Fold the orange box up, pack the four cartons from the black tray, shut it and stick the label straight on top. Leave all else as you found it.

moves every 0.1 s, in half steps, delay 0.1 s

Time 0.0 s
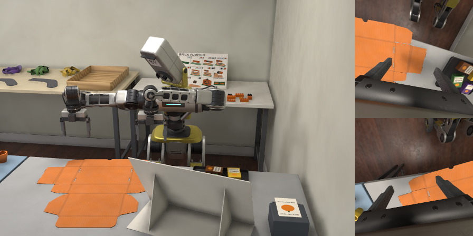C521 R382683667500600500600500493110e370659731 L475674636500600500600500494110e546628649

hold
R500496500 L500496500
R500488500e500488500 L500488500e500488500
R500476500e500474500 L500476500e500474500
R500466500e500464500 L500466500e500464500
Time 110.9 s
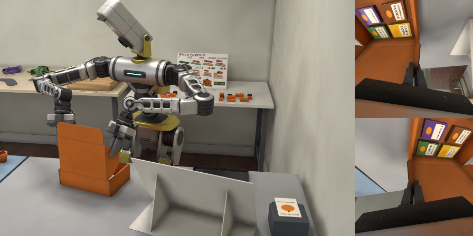C521 R382667607494584446599501490005e340625693 L438667584467583456580499440006e528622608

R513500495500562500500 L487500505500436500500
R509502499502530501506 L493502506500468500506
R502502505502498501500 L502502505501502498500
R498500510502470501507 L511502505501532498505
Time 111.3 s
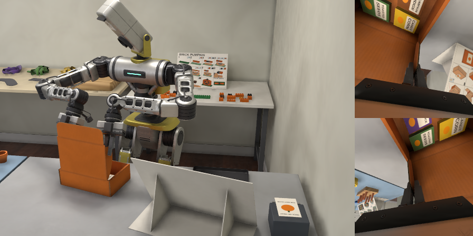C521 R384667606471583453585500447010e348628681 L435667585489583445598500481012e512624606

R490500518503442499500 L520500504503558499500
R483502523501420498508 L528500505503578499508
R475502524500414500500e454472593 L533500503500584500500e607476524
R469500522500420500500e465468581 L538500497500582500500e597470528
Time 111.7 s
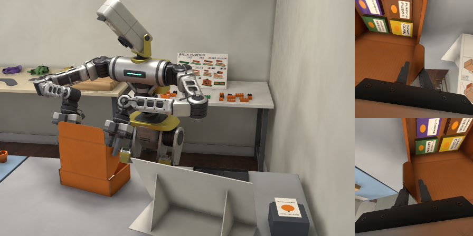C521 R382667609491584446599500484025e340626693 L439667586470584454583500445025e527623608

R465498520500424500507 L538500492500578500507e579474529
R461500514500428500500 L538500483500572500500e553488525
R457500510500432500500 L538500477501568498500e536492518
R456500505500434500508 L538500473500566500508e518498510
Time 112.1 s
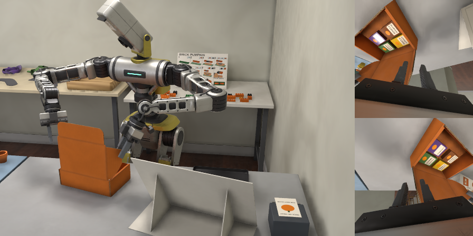C521 R373667614525584451589500545032e335621708 L448667584449584481533500406032e546618614

R465500490491436490500 L520500467501562513500e503516503
R477498473482440475503 L500498463503558529503e484542497
R482500466478446471500 L490500463504554537500e468554493
R482498466479452472500 L489500465504550537500
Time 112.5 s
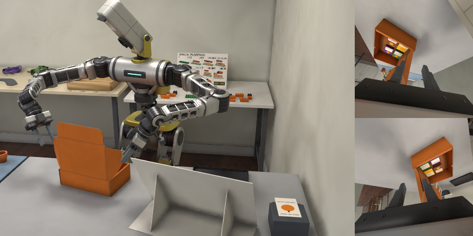C521 R367667611550578461564498577043e336624705 L452667577438578505494502400043e546622615

R485500470482458475503 L488498471502544531503
R513500475487474484500 L473498491500528520500
R545500482494490493500 L456500516
R560500493 L450498535499500502500
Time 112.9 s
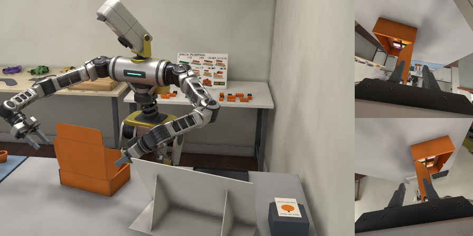C521 R366667605573562471538499593046e342630691 L448667572427562528464500407046e535630611

R563500501 L453500543
R562500503 L455502544
R558500501500500500497 L457500540500500500497e494498498
R549500493500500500500 L460500528
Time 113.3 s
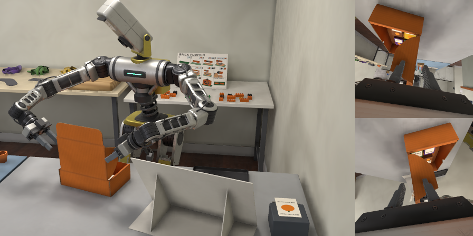C521 R381667604573562471537500593044e342632692 L437667581427562528464499407046e533631611

R539500484500500500492 L461500516
R528500479 L465500507500500500492
R522500479500500500485 L470500498500500500478
R510500481 L479500493
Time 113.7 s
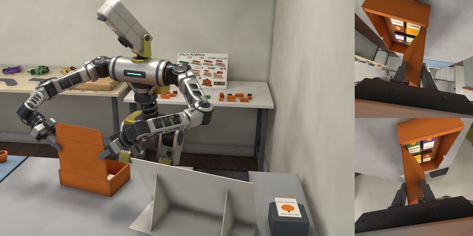C521 R388667602573562471537500593035e344632689 L430667585427562528463499407036e529631610

R505500483500500500490 L485500489500500500488
R501500487500500500488e504494491 L491500490
R501500494500500500494e501494498 L497500497500500500491
Re499496502
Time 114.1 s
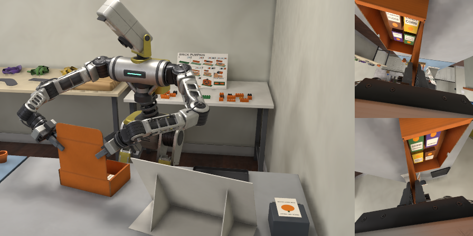C521 R389667598573562471537500593008e346632686 L426667583427562529462500407008e525632609

hold
L499500497
hold
hold
R494500508497502501500
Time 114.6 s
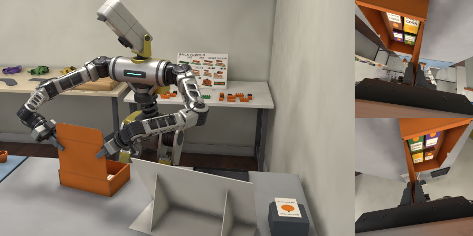C521 R389667598573562472536500593007e346631686 L426667583427562530462500408007e525632609

R484500517495502502523
R459500526
R430498531500502500537
R421476532
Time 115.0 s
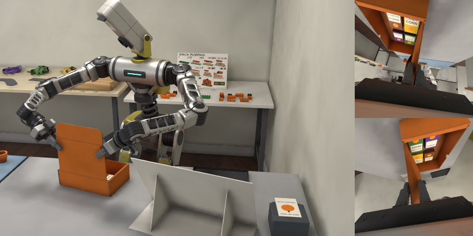C521 R385667601572562470537502593030e343631690 L426667583427562529462500407007e524632609

R425452529500500504500
R460426513503502523500
R501408498511502541513e492422483
R524398489514502554500
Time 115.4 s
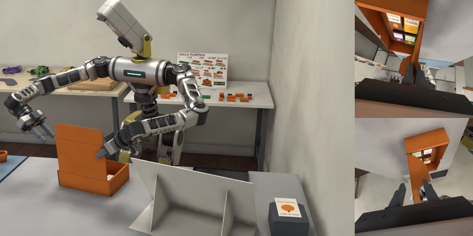C521 R371657606568567469538504592044e340626695 L426667583427562529463499407007e525632609

R530402480512504558511
R545428461512504553500
R562454437513504547504
R571476421512504542500
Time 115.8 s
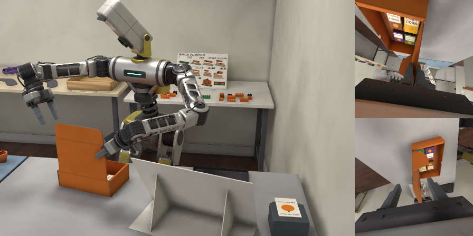C521 R378637601535591476538510592068e344607682 L426667583427562529463499407007e525632609

R574486419511506541500
R572496422509506539500
R572504429508504536504
R565524445505502524500
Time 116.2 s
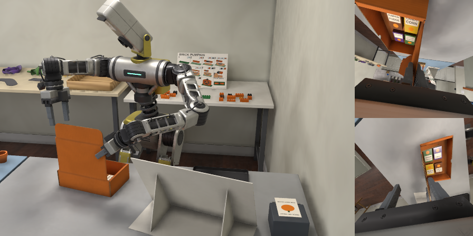C521 R393633584505599484538513592072e369597660 L426667583427562529463500407007e525632609

R556538465e576506469
R537534496
R524518525
R518520540501500498500
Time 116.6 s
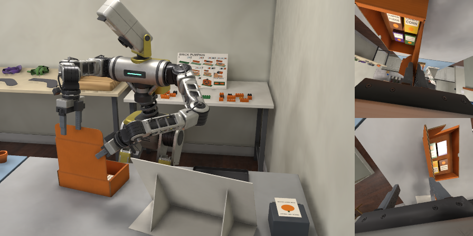C521 R405639577494599487537514592076e386596652 L426667583427562529463500407007e525632609

R518530540506500496500
R516542535513500495500
R514554532517500492500
R513560525522500490500
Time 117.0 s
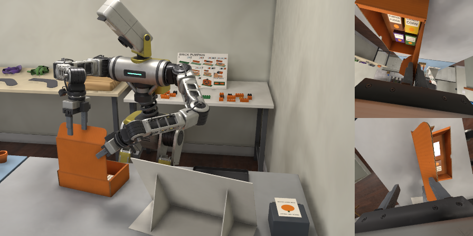C521 R409644586496600492538508592076e378600654 L426667583427562529462499407007e525632609

R510560517524500489500
R507556509524500489500
R506552507524500491500 L499500497499496502500
R513542525521500492500 L503502508489496506500
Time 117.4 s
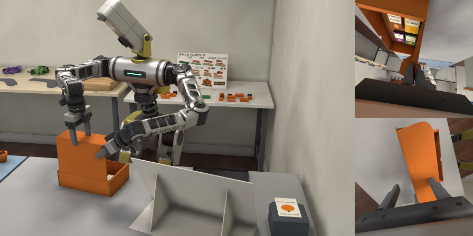C521 R410654590503600508538491592076e382606652 L426667583427562529462499407007e525632609

R521538548517500492476 L507504520474498511500
R523540558503500497500e444520519 L514512534458498517500
R521546557489500504482 L519518543447498521500
R518544549473500512500 L520526550446502520500e574506536
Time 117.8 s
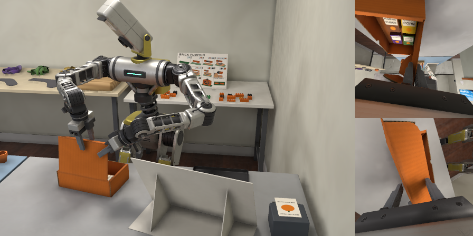C521 R414662598507598519537480591052e379611653 L428667587422561516465479409007e534633612

R515542541458500517500 L517530542451502518500
R515542537451500518500 L517532538454502517500
R514546532451500518500 L517538536452500516500
R512548529451500518497 L516540535452502516500
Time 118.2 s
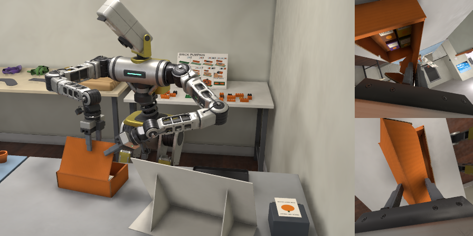C521 R417671608496600492537509592057e366612660 L431672596413549494471440425007e548635620

R509546525453500519500 L513540532456502516500
R508544521458500517500 L510538528458500517500
R506540516463500515500 L508536523463500515500
R505534513469500511493 L508532517471502512500
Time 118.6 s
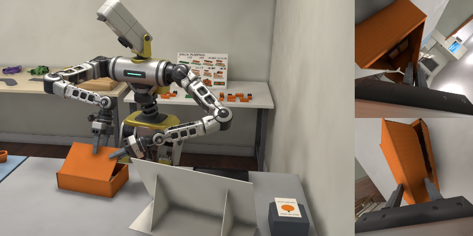C521 R420681614482589458533545583055e364616662 L434680602408532479481415452007e553647631

R504522506480500507500 L512522507482502506500
R504512506495500502500 L522512499492500503512
R507506520521500492500 L548506484
R512506538544500484521e486488507 L574500475500500500509
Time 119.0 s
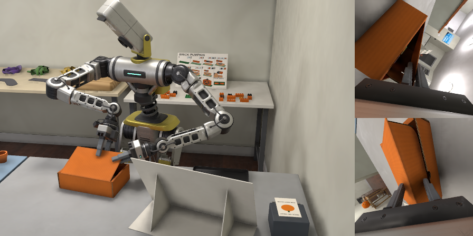C521 R421686616478581445530559575049e366621661 L437684604406523476486407466020e555653638

R512508538549500482500 L591488487
R512512527542500483530 L599484503501498498500
R507518518535502484500 L599488497500492496500e553426529
R506524516532500487505 L598496479501484494500e544432530
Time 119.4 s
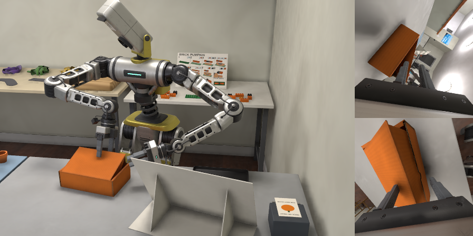C521 R424687623489596473536529589080e364620662 L456683601406524475486407466029e567637639

R504528511526500489500 L608500466499476491500
R502526505519500491500 L621502461498474488503
R501520503511500496500 L628500459498472488500
L629500457500472489500
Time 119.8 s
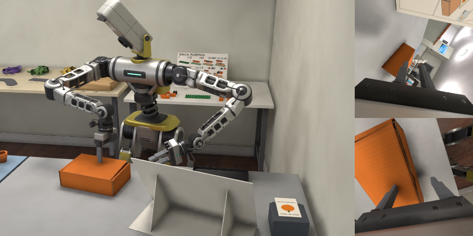C521 R425692625497600492537508592085e364623663 L480682595413530461485408464032e576621646

R499482502 L630500456500472489500
R492450503500502500500 L629502457499472487500
R464428508498516495500 L630502460499472487500
R431426518497530492500 L630500460498470488500
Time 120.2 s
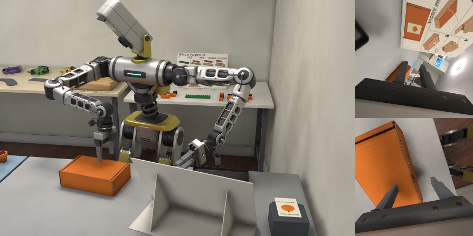C521 R424689626497600494538507592085e363621663 L508682585426537443485409461032e578604649

R405442524497542488500e415468581 L630500460500470489500
R390462529496548485500e412476604 L630500460503472488503
R383470530496550485500 L632500461505472489500
R382472532496550485500 L632500461505472489500
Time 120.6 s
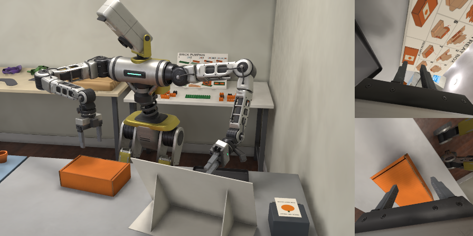C521 R405676631504599490563505577085e346615680 L537682576443543430486411457035e577596650

R382472532496552485500 L631502463507470490500
R382472532497552486500 L631502463507470488500
R385472529497550488500 L633500463506472487500
R391474527495546487500 L631500463505472489500
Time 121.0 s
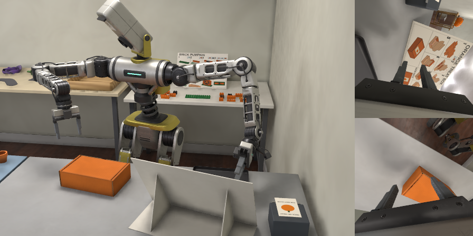C521 R376669639511598483590498543085e333613714 L569682567466551421489414450035e577595650

R407478525496540489500 L630502464507472490500
R427482519497530492500 L623502466507472490500
R459490509500516496500 L606502471504476491500
R488496503501506498500 L581502478503480493500
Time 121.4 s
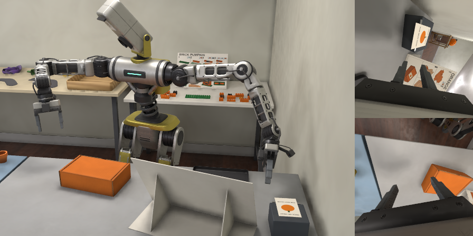C521 R359664644513596477598492519085e333612726 L593682560484555418492417445035e577600648

R500500500 L547502487
L516502494
hold
hold
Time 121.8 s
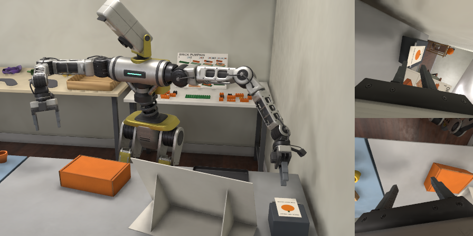C521 R357664644513596477598491517085e333612727 L605682557492557418495418443035e577604647

L500528485
L503556473502500501500
L504560465
L503534453
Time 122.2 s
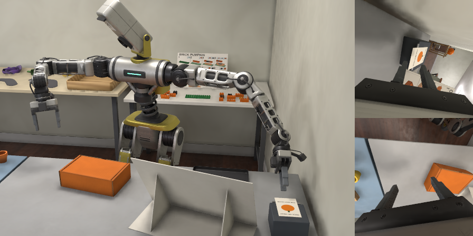C521 R357664644513596477598491517085e333612727 L605688554492557418495418443035e577614647

L498516454
L497508471
L498504488501500498466
hold
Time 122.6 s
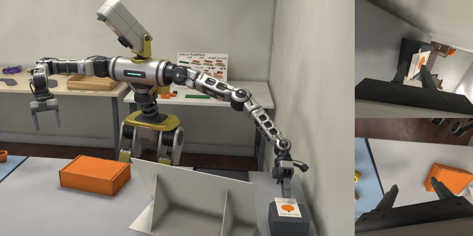C521 R357664644513596477598491517085e333612727 L605693545492557419495418443035e573629643

hold
hold
L500516504
L498504504
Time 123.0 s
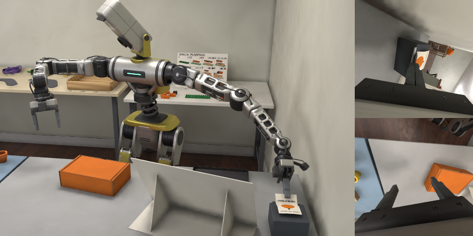C521 R357664644513596477598491517085e333612727 L605690544492555417495417445000e573628643

L498486499
L498466495
L494442489500500500500
L481422488496500500500
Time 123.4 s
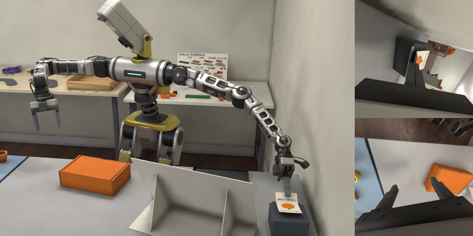C521 R357664644513596477598491517085e333612727 L605687544493557418495418443000e574624644

L457422495493502501500
L427448512e516412529
L411476529497504501500
L421492532
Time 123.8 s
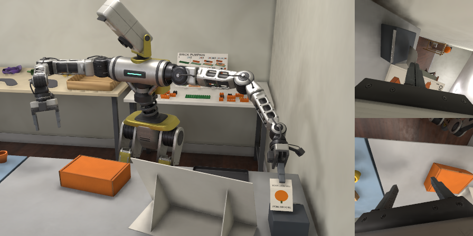C521 R357664644513596477598491517085e333612727 L595672543492554416495416446000e578608648

L436500527
L443502521
L446500520498504499500
L446500520
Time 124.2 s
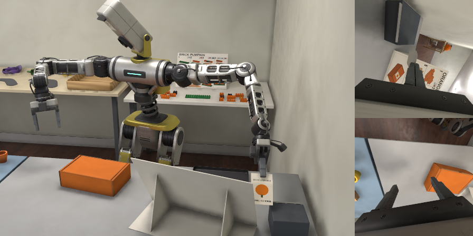C521 R357664644513596477598491517085e333612727 L579671550491553416494415447000e581603657

L447500521497502501500
L448500519499502502500
L446500518499504502500
L446502520
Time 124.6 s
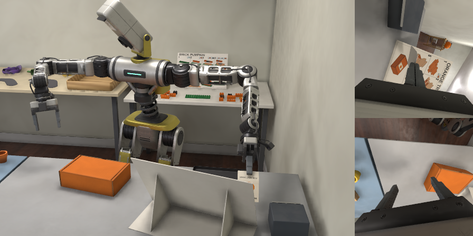C521 R357664644513596477598491517085e333612727 L569671554489552416493415448000e583607663

Re502500501 L423500528497502501500e505528524
L397500538497504501500
L383498546496504500500
L381498545496504500500
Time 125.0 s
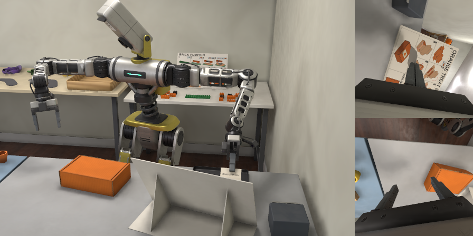C521 R357664644513596477598491517085e333612727 L552671560487551415492414449000e584613668

L381498545497504501500
L381500545497504501500e491492450
L383500546497506501500e485478428
L380502547497506501500e476482409
